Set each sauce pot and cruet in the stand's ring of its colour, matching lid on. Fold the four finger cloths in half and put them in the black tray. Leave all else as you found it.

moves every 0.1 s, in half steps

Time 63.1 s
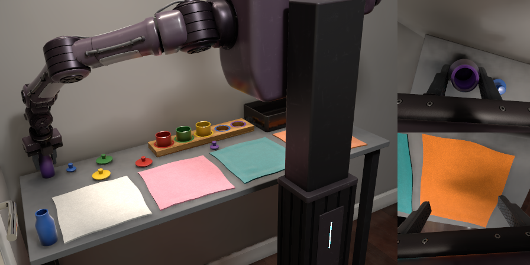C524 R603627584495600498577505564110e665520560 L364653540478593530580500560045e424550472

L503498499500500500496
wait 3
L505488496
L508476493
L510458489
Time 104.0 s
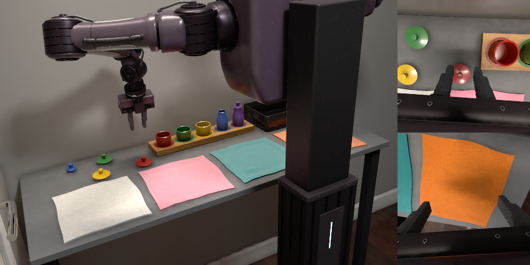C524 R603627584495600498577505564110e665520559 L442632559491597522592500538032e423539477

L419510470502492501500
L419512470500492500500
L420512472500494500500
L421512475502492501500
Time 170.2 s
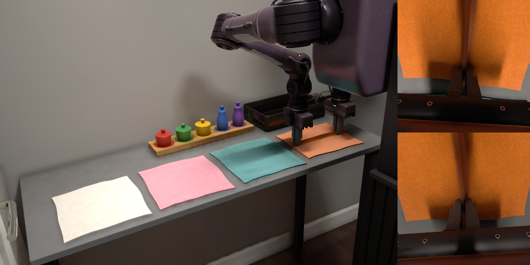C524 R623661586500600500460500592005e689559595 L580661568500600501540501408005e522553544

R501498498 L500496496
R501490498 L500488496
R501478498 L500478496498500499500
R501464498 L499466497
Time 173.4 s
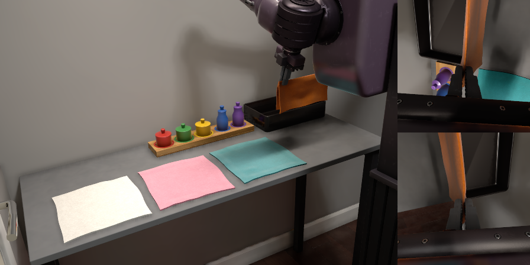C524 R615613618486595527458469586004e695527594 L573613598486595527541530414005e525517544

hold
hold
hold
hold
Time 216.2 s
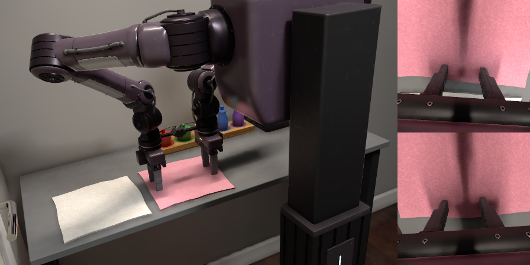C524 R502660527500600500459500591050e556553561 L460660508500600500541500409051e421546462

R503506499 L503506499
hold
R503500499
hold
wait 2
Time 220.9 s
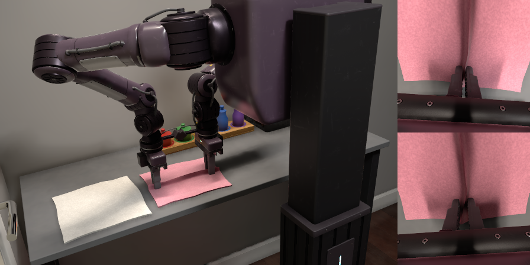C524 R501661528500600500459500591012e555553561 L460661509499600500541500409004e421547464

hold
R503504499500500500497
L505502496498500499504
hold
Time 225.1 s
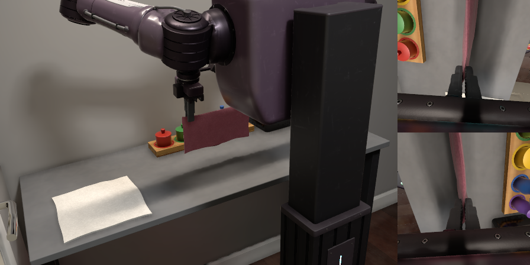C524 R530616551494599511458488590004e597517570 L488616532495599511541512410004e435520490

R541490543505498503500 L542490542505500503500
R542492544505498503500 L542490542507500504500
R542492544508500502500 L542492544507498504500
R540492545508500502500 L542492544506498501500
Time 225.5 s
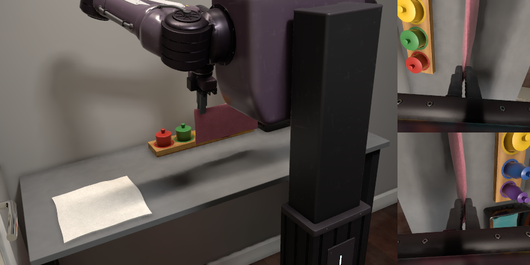C524 R540614563492598516458482589004e611518568 L499614543493599515542517411004e444520500

R540494545505500503500 L539494542506500501500e544498536
R539494547505498503500 L539494542507500504500e547494535
R539494547508498502500 L541494543507498504500e548498534
R538496544508500502500 L539496542507498504500e545502530
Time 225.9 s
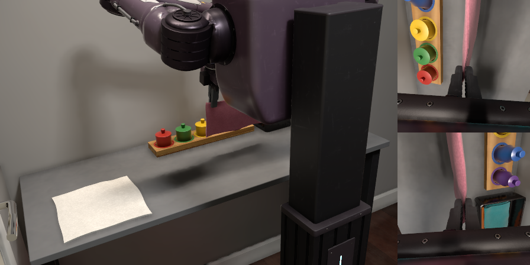C524 R549613574490598520457478587004e625520564 L508613553491598519543521412004e455519508

R534496540505500503500 L534498540e541504525
R527496534504500502500 L528498532506500501500e535504520
R518498523504500500500 L519498521
R510498512 L510498512
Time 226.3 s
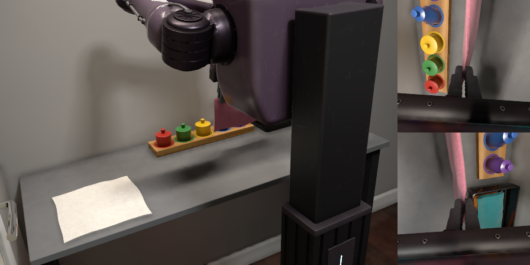C524 R556613582489597522457475587004e633522561 L515613561489597522543525413004e462519512

L503498504502500501500
R501498498 L501498498
hold
hold
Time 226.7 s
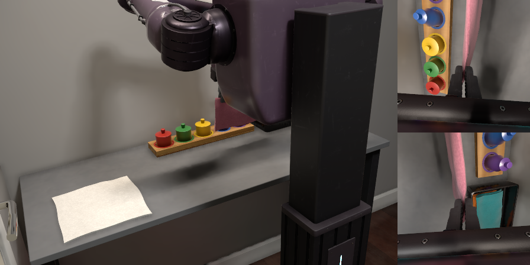C524 R556613582489597523457474587004e633523560 L515613562489597523543525413004e463519513

hold
hold
R496498498 L496498495
R495496497 L494500495
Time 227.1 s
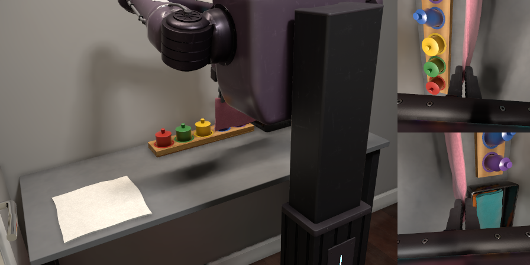C524 R556613583489597523457474587004e633523560 L515613562489597523542525413004e463519513

hold
hold
L499498497
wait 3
B500499500
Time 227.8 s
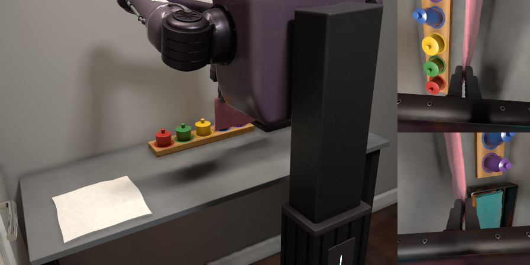C524 R556613582489597523457474587004e633523561 L515613562489597523542525413004e463519513

B500493500
B500484500
R505500498499498502500 B500475500
B500467500
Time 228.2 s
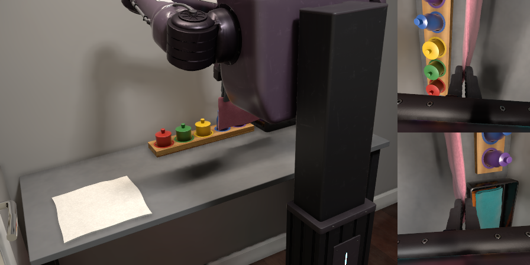C524 R560613585489597523457475586004e639523563 L519613564489597523543525413004e468519515

B500459500
B501453500
B501449499
B500447499
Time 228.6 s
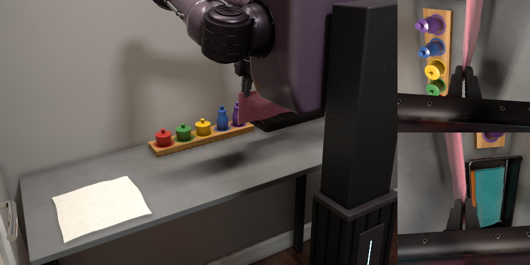C524 R579613594488597522457475586004e657523572 L538613574489597523542525413004e486519525

B500446500
B500446500
B500447500
B500451500
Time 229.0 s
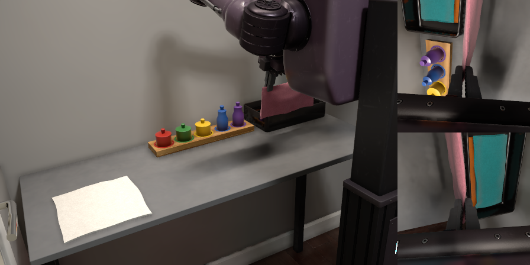C524 R598613604488597522457475587004e679523583 L557613584489597523542525413004e508519536

B501456500
B501462500
B500470500
R496498495 B500478500
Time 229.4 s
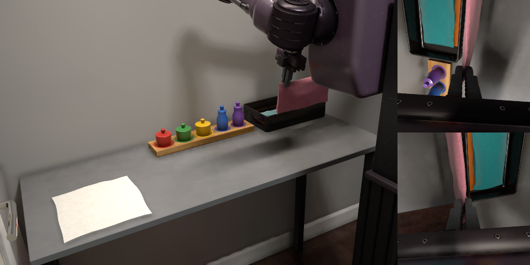C524 R616613614488597522457475587004e693523591 L575613593489597523542525413004e522519544

B500487500
hold
hold
B500500500
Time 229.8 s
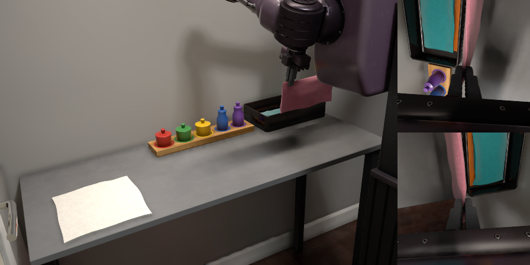C524 R619613615488597522457475586004e696523593 L578613595489597523542525413004e525519545

hold
hold
hold
hold
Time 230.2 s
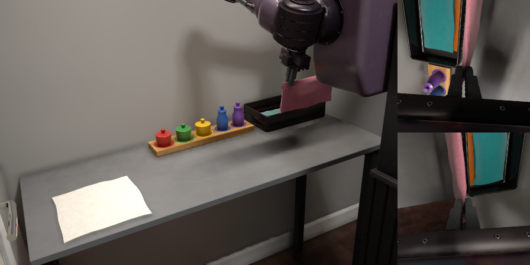C524 R619613615488597522457475587004e697523593 L578613595489597523542525413004e526519545

hold
hold
hold
hold
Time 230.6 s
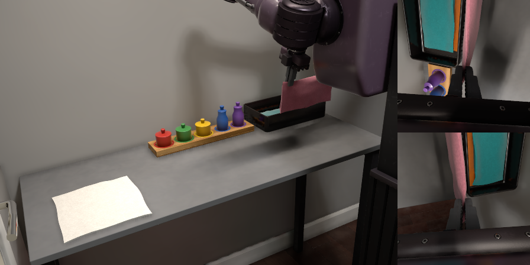C524 R619613615488597522457475586004e697523593 L578613594489597523542525413004e526519545

hold
hold
hold
hold
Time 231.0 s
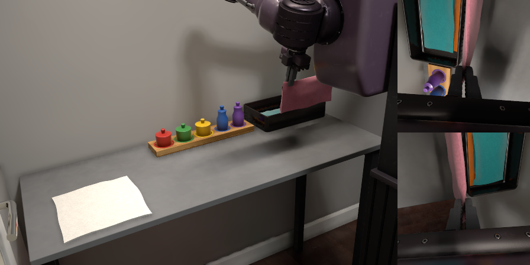C524 R619613615488597522457475586004e697523593 L578613595489597523542525413004e526519545

R496498503502500501500 L495498502502500501500
R493498510504500502500 L493498510504500502500
R486496518506500501500 L487496520505500503500
R481496528508502502500 L481496528507500504500
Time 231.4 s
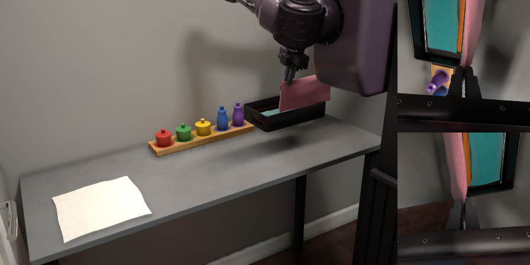C524 R618613617487596524457473586004e696523594 L577613597488596524542527413004e526519545

R475496536509502505500 L475496536509500505500
R472496542509500505500 L474496543510500503500
R474496543510500503500 L475496544512500504500
R475496544512500504500 L474498543511500505500
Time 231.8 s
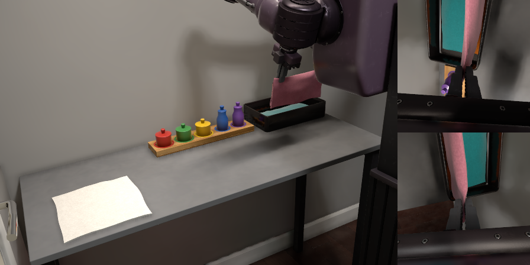C524 R612613627485594530458466584004e691523596 L571612607485594531541534416004e526520545

R475496544511500505500e479498510 L475498544511500505500
R475498544511500505500e479498510 L475498544511500505500
R476500546511500505500e477502510 L474500545511500505500
R477504544509500505500 L474502545510500503500
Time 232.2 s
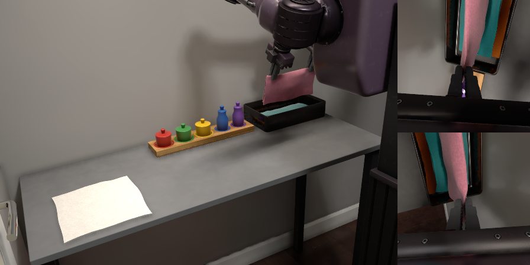C524 R607613638482591537460459582004e687522598 L566613617481591537540542418004e528521546

R475504544509500505500 L474504545510500503500e510510507
R475504544511500505500 L475506544511500505500e514506507
R478508543511502505500 L478510543511500505500
R479514541511500505500 L479514541511500505500
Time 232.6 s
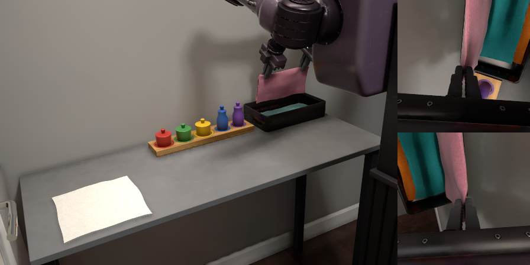C524 R601615648479588543462452579004e683524600 L560615628479588543538548421004e530522548

R478520538511500505500 L478520538512500504500
R480526535511500505500 L480524535512500504500
R484532528 L484534528
R488538519 L488540519504500502500
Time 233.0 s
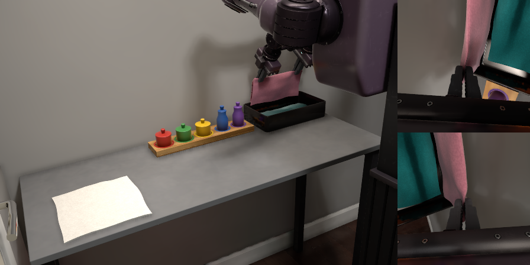C524 R597621656476584548463446576004e678528602 L556621637476584549537554424004e532528550

R493540510502500501500e472518510 L493540510
R496536503 L496534503
R498522499 L498524499
R499512497e494518504 L499514497
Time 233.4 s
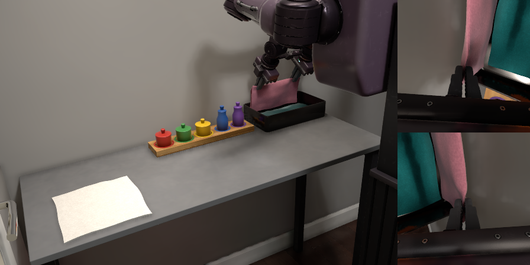C524 R596629658476584549463446575004e675531604 L555629639476584549537555425004e534534551

Re496514503
L500500496
hold
hold
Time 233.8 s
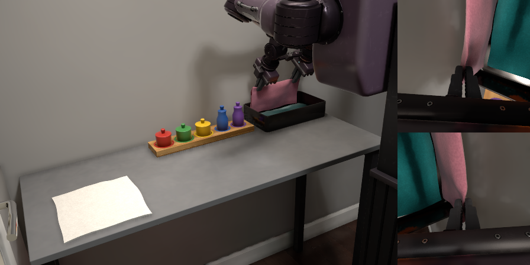C524 R596630658476584549463446575004e675533604 L555630639476584549537555425004e534534551

hold
R499498497
hold
R501500494 L501500494500500500500
R505502491498500499500 L503502490498500499500
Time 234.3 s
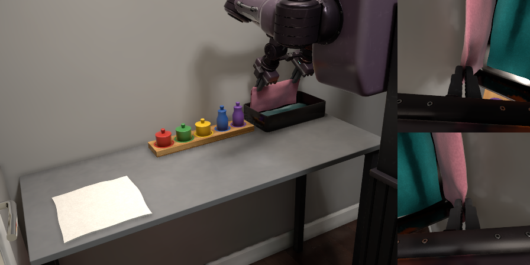C524 R596630658476584549463446575004e675533604 L555630638476584549537554425004e534534551

R507506486495500497500 L506504485495500497500
R510506480494500495500 L508506480493500496500
R513508475494500495500 L512508472491500495500
R513506471491500495500 L514506469491500495500e504500502
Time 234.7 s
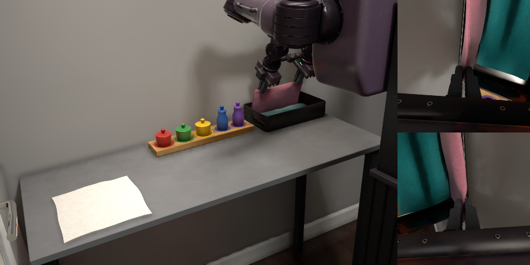C524 R598632655479587545461450578004e676533604 L558632634479587544538549422004e533535551

R514506469491500495500 L512506468491500495500e504498502
R514506469491502495500 L512506468491500495500
R514508469491500495500 L513508471491500495500
R513510471493500496500 L512510472493500496500
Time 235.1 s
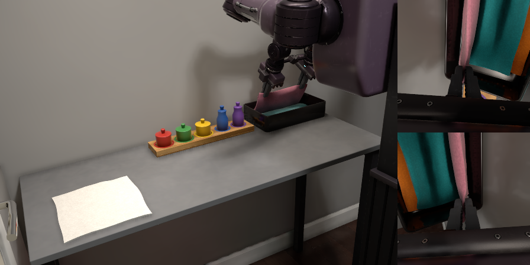C524 R602634648482591538460458581004e677533603 L561634628482591538540542418004e533534551

R512514472495500497500 L510514471493500496500
R512514472495500497500 L510516471495500497500
R511516474495500497500 L511516474495500497500
R510518476495500497500 L510518476
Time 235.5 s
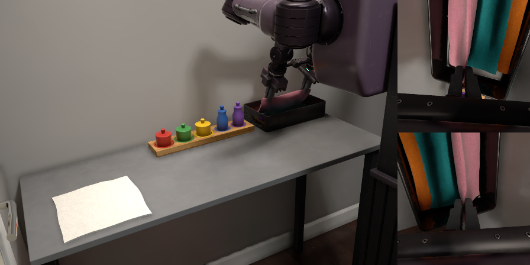C524 R605638642483592534459462583004e679534603 L564638622484593534541538417004e532536551

R509520478e491506504 L509520478496500498500
R508522480496500498500 L508522480496500498500
R507522481496500498500 L508522480496500498500
R507522481e502522501 L506522480
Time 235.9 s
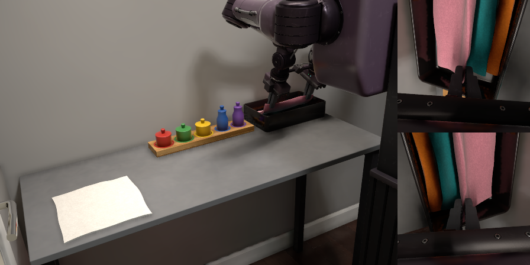C524 R606643639485593532459464584004e678536603 L565642619484593532541536416004e532539551

R507522481498500499500e506528501 L507524481498500499500
R509524482e504524500 L507524481496500498500
R506524485498500499500 L506524485
R504524488 L502526487498500499500
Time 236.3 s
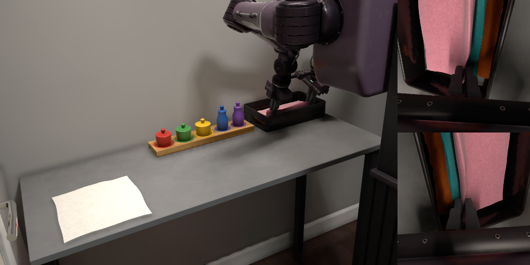C524 R608648636485594531459465584004e680541603 L567648616485594531541534416004e532542551

R503524490496500498500 L501526489
R502520492 L502520492498500499500
R501514494 L501514494e508506502
R502508496 L500508496498500499500
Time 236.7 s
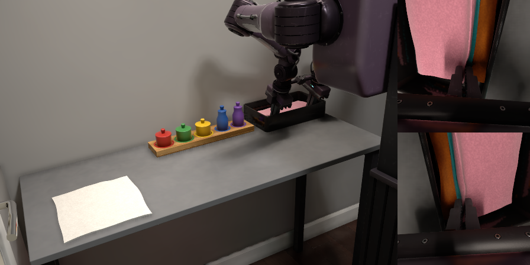C524 R608653635486594530459467585004e679543603 L567653614485594530542533415004e533545551

hold
R499500497
R499500497499500497500
hold
